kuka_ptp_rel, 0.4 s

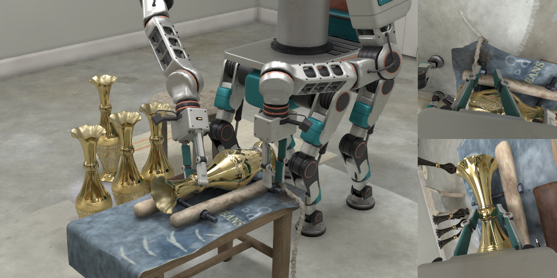R joints 92 -10 -111 50 49 -25 -72, 652 211 370, 33 55 -77, -3 -81 -59, 49. L joints 27 13 -8 108 51 -118 -38, 472 308 356, 0 0 -100, 100 1 0, 34. Torso joints 66. Camera 1667 1412 1152, -61 -69 -39, -75 66 0

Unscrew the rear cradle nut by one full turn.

R: PTP_REL {A1 0.00, A2 0.08, A3 0.09, A4 0.17, A5 -0.20, A6 -0.11, A7 0.17}
R: GRIP(35.8)
L: PTP_REL {A1 13.14, A2 -1.91, A3 -1.24, A4 -13.08, A5 0.17, A6 -0.26, A7 -1.27}
